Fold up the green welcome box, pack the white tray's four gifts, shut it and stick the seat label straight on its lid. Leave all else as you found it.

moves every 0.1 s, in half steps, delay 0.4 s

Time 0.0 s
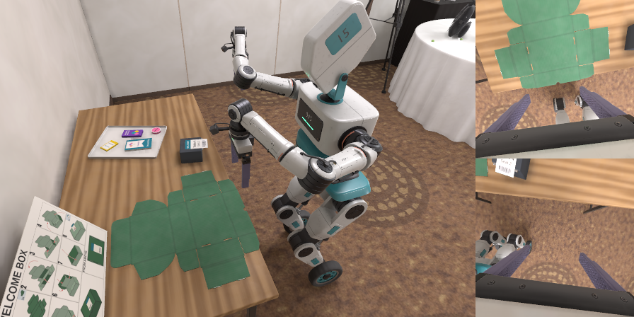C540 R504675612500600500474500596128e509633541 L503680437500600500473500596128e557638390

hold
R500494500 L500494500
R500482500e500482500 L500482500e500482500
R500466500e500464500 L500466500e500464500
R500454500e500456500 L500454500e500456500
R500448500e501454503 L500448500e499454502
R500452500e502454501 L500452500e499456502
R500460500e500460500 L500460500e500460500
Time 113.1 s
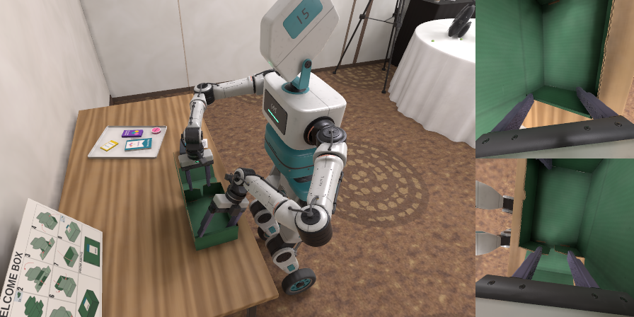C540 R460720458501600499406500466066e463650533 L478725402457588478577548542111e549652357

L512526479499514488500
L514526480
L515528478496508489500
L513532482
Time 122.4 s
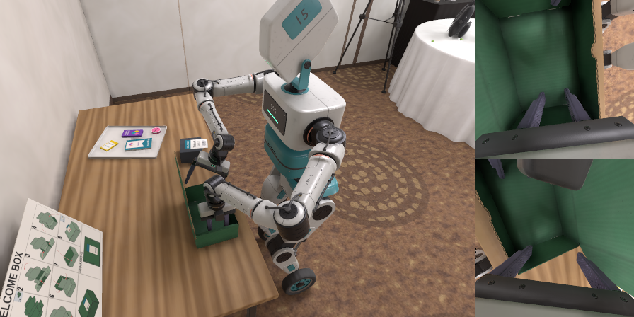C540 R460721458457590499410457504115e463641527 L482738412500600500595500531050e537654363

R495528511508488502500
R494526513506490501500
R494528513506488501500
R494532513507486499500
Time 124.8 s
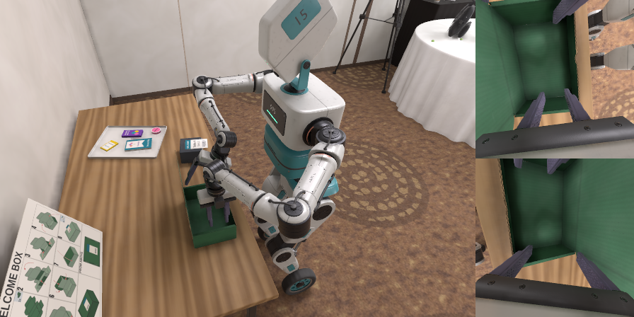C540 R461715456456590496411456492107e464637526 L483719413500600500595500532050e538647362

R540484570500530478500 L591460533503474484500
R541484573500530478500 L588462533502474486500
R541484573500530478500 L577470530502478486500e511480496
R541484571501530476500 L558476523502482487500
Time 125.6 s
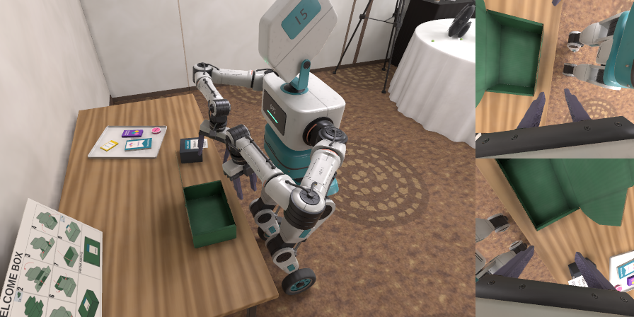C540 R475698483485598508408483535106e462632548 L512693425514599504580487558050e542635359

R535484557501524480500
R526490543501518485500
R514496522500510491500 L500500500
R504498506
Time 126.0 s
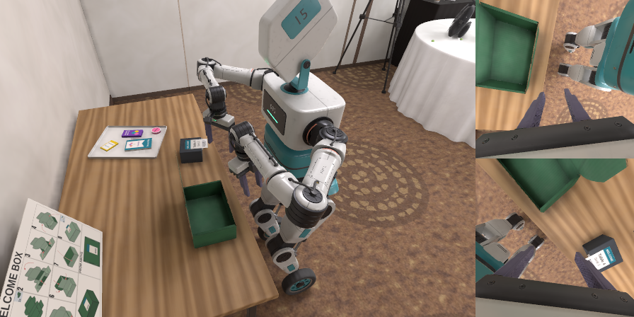C540 R484694498504600508417499556106e465632566 L516691426516599505577484561050e543634359

hold
hold
R500502500
B500500504
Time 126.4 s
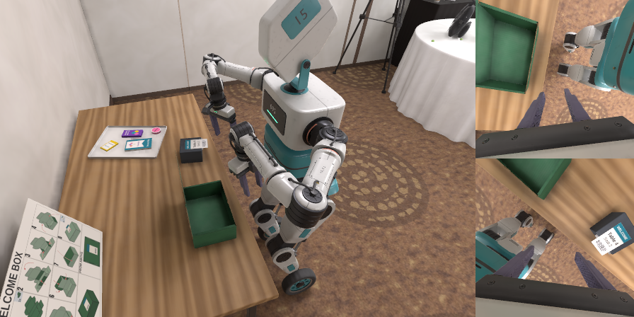C540 R489691507516599505426508567106e470633578 L516691426517598505577484561050e543634359

B501500511
B501500519
B502500526
B502500533
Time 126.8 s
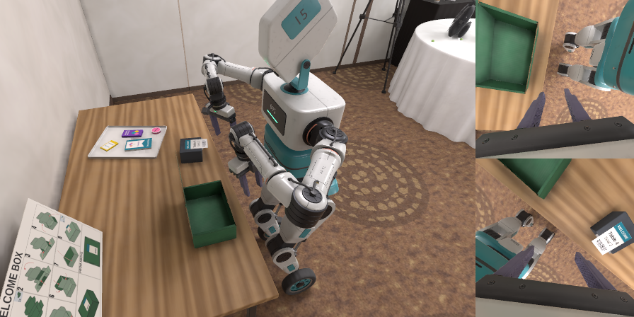C540 R489691507516598506426508567106e470633578 L516691426517598505577484561050e543634359

B503500540
B503500547
R499500497 L501502498 B503500553
L503502499500498500500 B504500559
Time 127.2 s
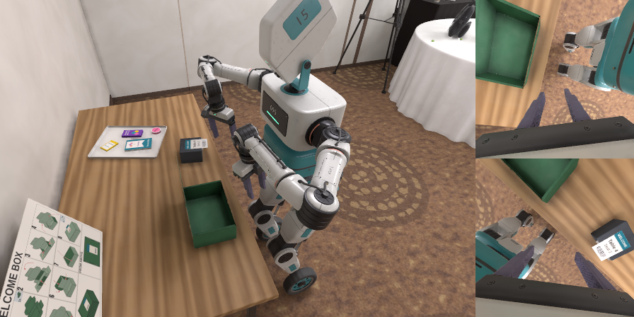C540 R488691502516598507422508562106e465633572 L520691423516598506573484566050e549634357

B504501564
L500500500 B504501568
B505500572
B505500575
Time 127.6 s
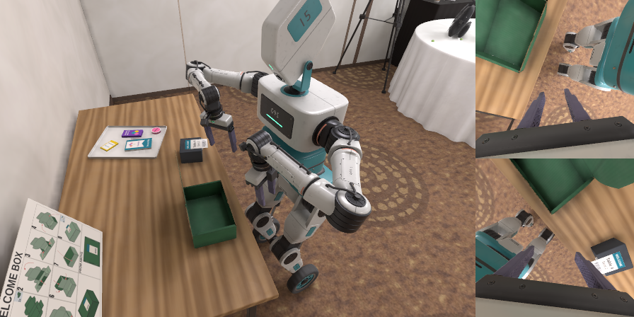C540 R486691488515598509413508549106e453633556 L529691415515598509562484577050e567634355

B505500578
B505500580
B505500581
B506501581
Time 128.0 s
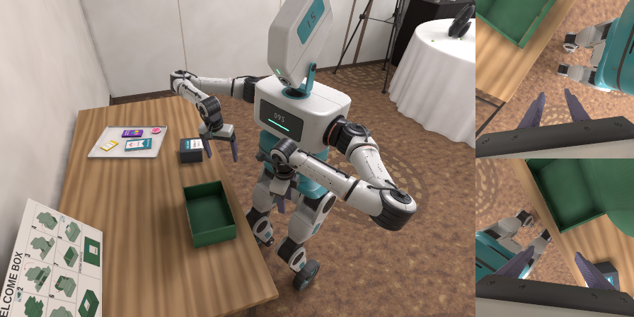C540 R486691469512598512405508529106e440633529 L545691407513599512543484589050e594634357

B506501580
B505500579
B505500578
B505500575
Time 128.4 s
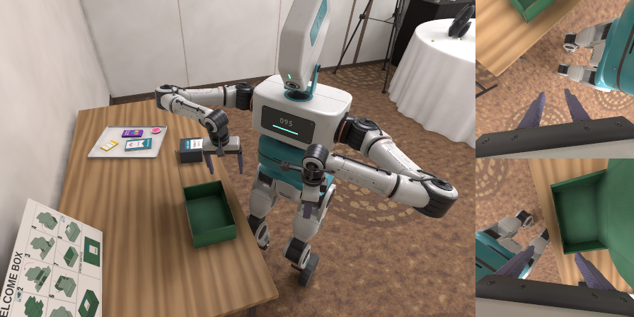C540 R491691448509598515400509505106e432633495 L563691403509599514520484597050e624634366

B505501572
B504501568
B504500563
B504500558
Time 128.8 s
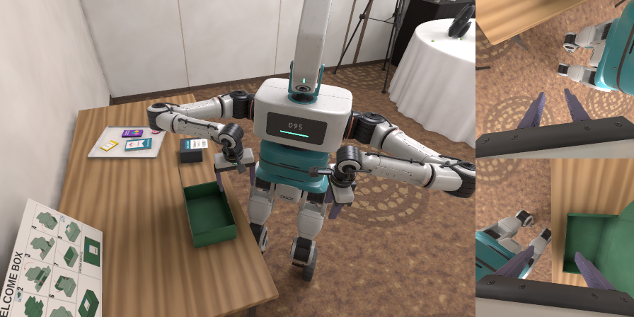C540 R502691429505598517402508480106e433633460 L583691403505599516496484599050e650634382

B503500553
B503500546
B503500540
B502500533
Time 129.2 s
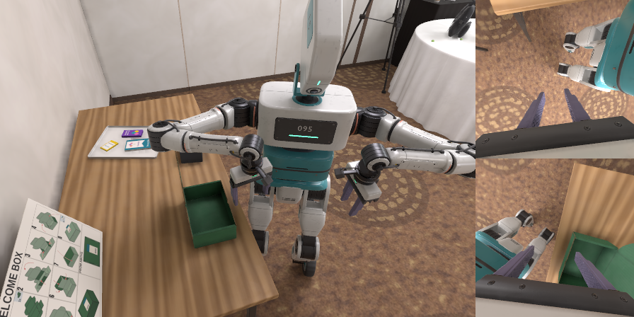C540 R514691416502598517408508461106e441633431 L599691407502599517476484596050e670634401

B501500526
R499500502 B501500518
L498500499500502500500 B501500510
B499500504
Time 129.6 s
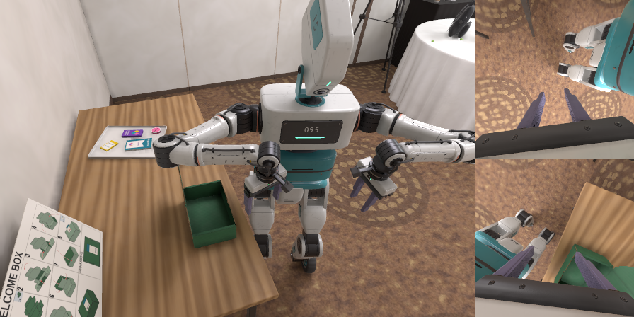C540 R523691408499598517415508448106e450633412 L609691411500599517463484591050e680634416

B491500500
R499500502 B479500499
B466500500
B456500500
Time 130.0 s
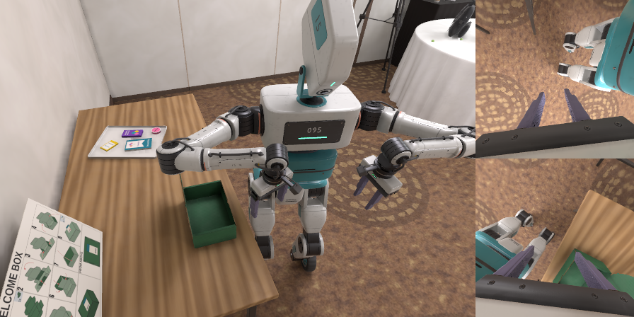C540 R527691406498598517417508444106e454633405 L612691413499598517459484590050e684634422

B447500500
B441500500
B439500500
B439500500
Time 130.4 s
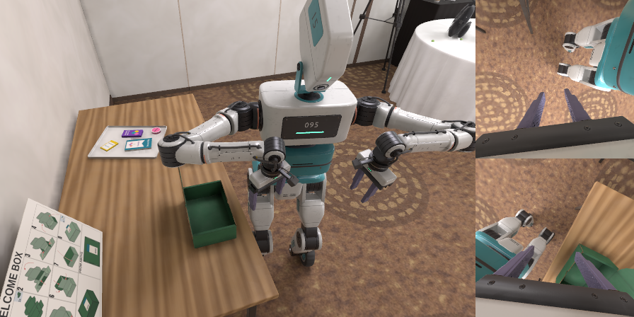C540 R526692417498598518417509444106e453633413 L611691423499598518459483590050e683634431

B442500500
B448500500
B456500500
B467500500
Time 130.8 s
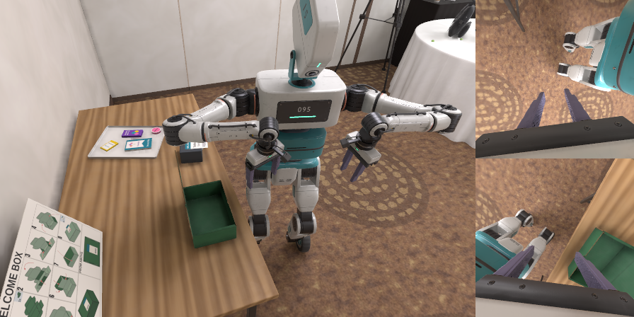C540 R524691444498598517417508444106e451633438 L609691450499598517460484590050e682634456

B479500500
B491500499
B500500494
B506500484
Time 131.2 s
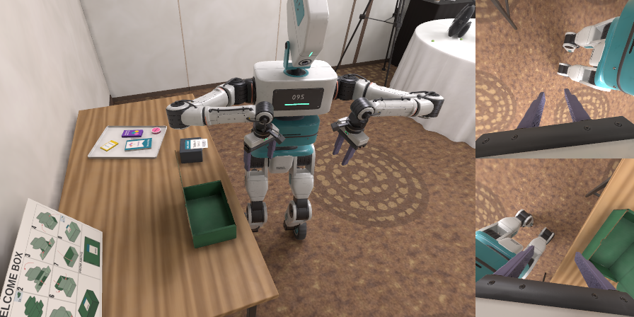C540 R523691466498599517417508444106e450633462 L608691472499599517459484590050e680634480

B508500471
L498500499 B510500459
R497500501 B512499449
L498500499 B515499440
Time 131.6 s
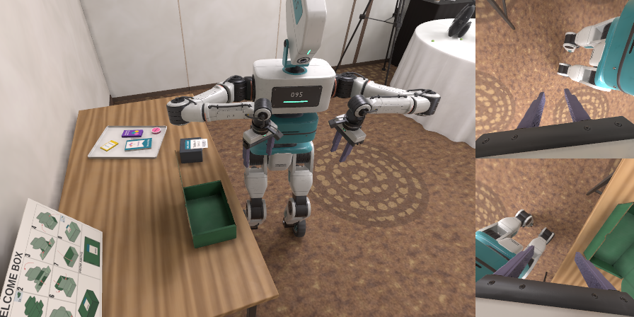C540 R521691470499599517416508446106e449633468 L606691475499599517461484591050e679634484

B517499433
R500500500500502500500 B518499428
B519499426
B519499426
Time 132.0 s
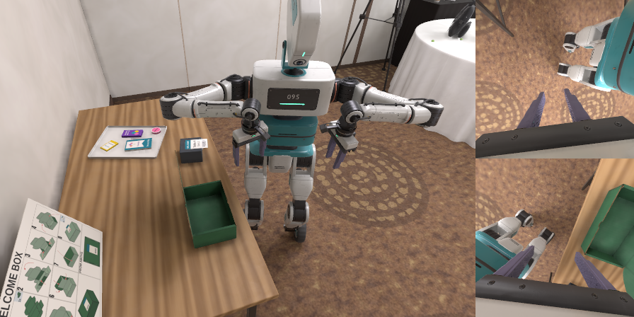C540 R512691470501598517410508458106e441633478 L597691464501599517473484595050e671634466

B518498428
B517498432
R499500502 B516499438
B514500446
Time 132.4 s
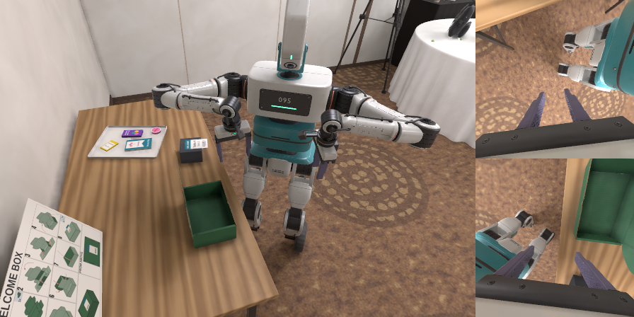C540 R496691474505599516402508480106e429633497 L577691449505598517495484599050e651634435

B511500456
B508500467
B505500478
R501500498
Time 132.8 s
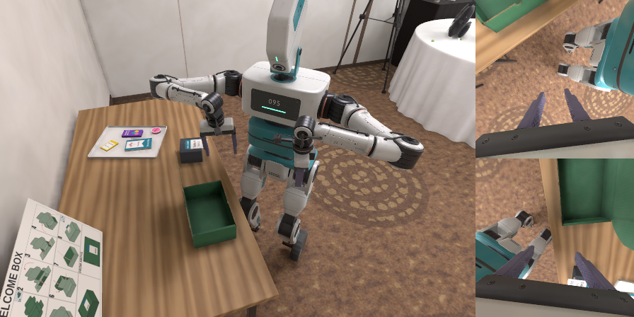C540 R483692481508599515400508500106e422633518 L557691440509598515515484597050e626634410

R501500498502498501500 L503500499
R503500499
R502500501500500500500
R500500500
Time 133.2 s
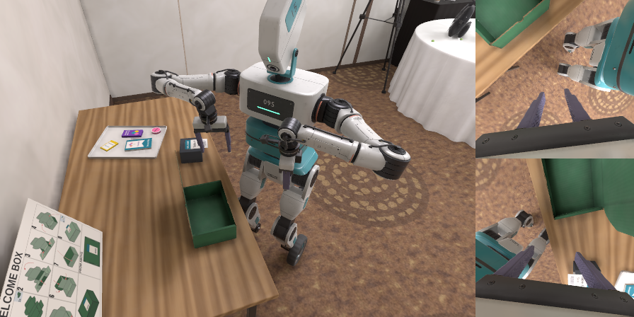C540 R478692485510598514401509509106e420633529 L548691437510598514524484596050e611634400

hold
hold
R478504514499508502500
R452508530498516504500
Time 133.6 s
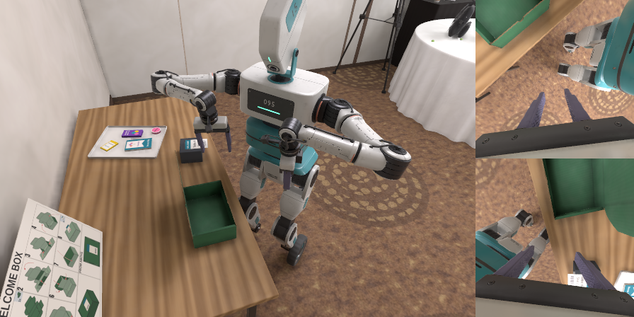C540 R478692485509598515401508508106e420633528 L549691437510598514524484596050e611634400

R430512540496522505500
R417514540494526508500
R410516543496528509500
R409516545497528507500
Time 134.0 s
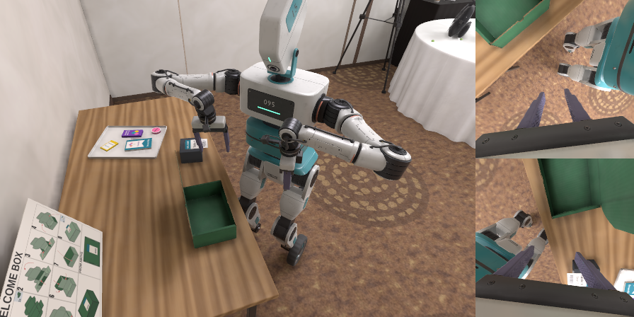C540 R475692487509599514401507512106e420634531 L549691437510598514524484596050e611634400

R413514551497528507500
R417514558496530509500
R422514565496530509500
R425516568496530509500
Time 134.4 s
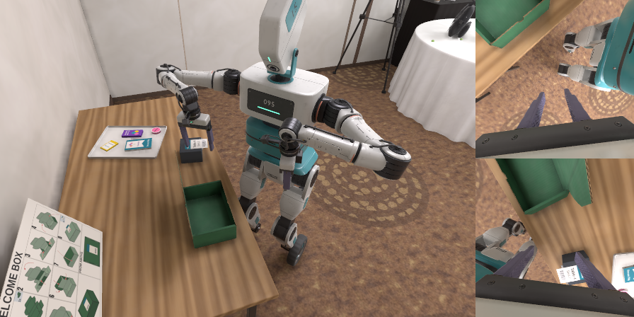C540 R456695496507599508405504532106e419637555 L549691437510598514524484596050e611634400

R424516566495530511500
R421516562496530509503
R418514560496530509500e549506559 Le498500499
R416514559496530509500e544508548
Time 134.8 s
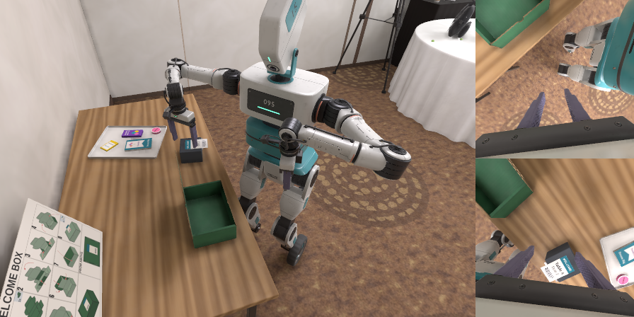C540 R438699510503600504415500553106e427639579 L549691437510598514524484596050e611634400

R416514555494530508500e537506538
R415516557496530509500
R415516557496530509500
R415514557496530509500
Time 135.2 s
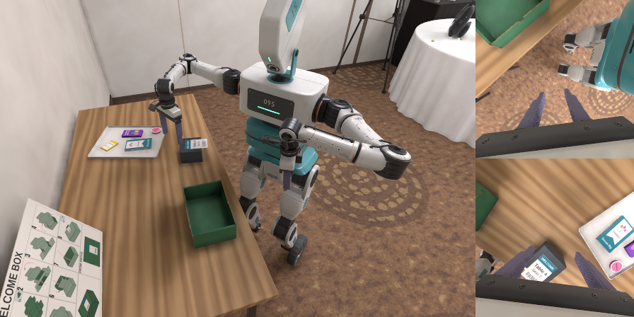C540 R420702524497600499430498571108e438640596 L549691437510598514524484596050e611634400

R415514557496530509500
R415514557496530509500e507504508
R413514556496528509500e503508504
R416518555496528509500e498506499 Le498502499
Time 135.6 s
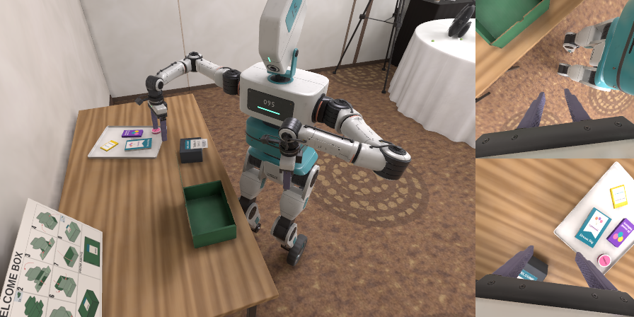C540 R401706537491600497448498586109e446640603 L549691437510598514524484596050e611634400

R425534550496526509500
R436552540497522507500
R463560522497514505500
R488556506
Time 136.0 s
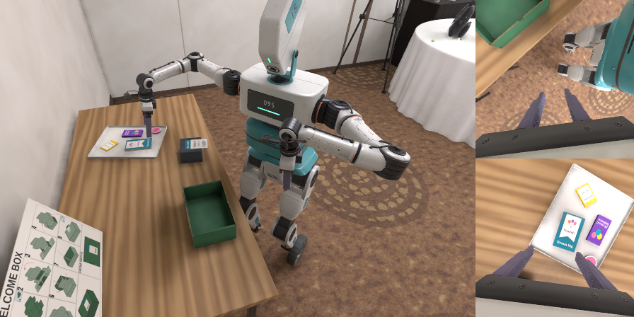C540 R382709550484599496469499595109e447641604 L549691437510598514524484596050e611635400

R500534500
hold
hold
R501500498
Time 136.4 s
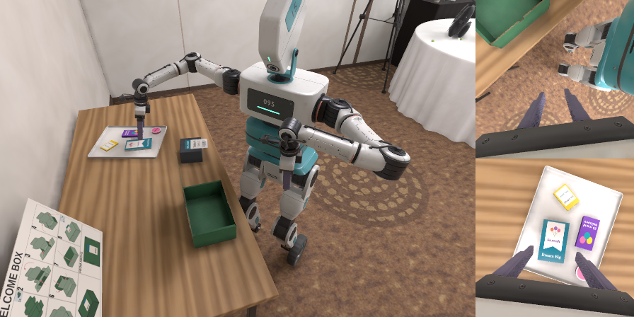C540 R371720557480598496482500598109e445641603 L549691437510598514524484596050e611635400

R499502497
R494510495
R486518493
R479528492
R477534489
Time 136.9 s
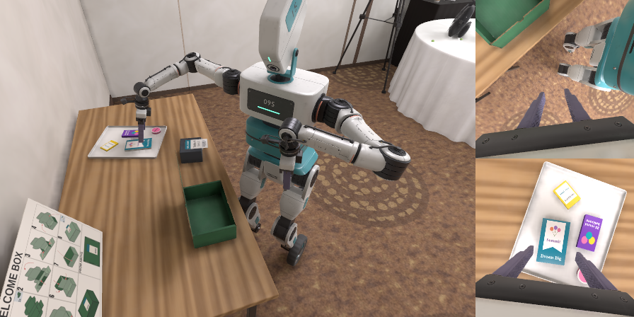C540 R371723557479598496482500598109e445640602 L549691437510598514524484596050e611635400

R477536489
R479536492
R487532494500502500500
R495526497
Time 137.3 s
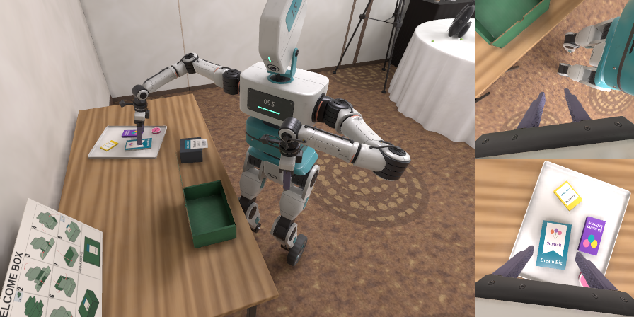C540 R369727556480598496482500598109e442641599 L549691437510599514524484596050e611635400

R500516500
hold
hold
R500500500500500500463
